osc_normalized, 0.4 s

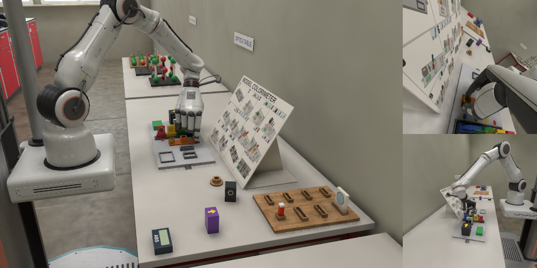R 505 210 40, -1 0 -100, -26 -96 0, 8, tips 18 45 177, 25 86 178, 10 62 98, -14 58 88, -31 58 79. Base. Camera 245 -1022 592, 21 89 -40, 97 -23 -1

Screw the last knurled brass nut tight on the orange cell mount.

[0.000, 0.000, 0.000, 0.000, 0.000, 0.000, 0.79, -0.015, -0.084, 0.014, -0.018, 0.086, 0.016, 0.000, 0.000, 0.000, 0.000, 0.000, 0.000, 0.000, 0.000, 0.000, 0.000, 0.000, 0.000]
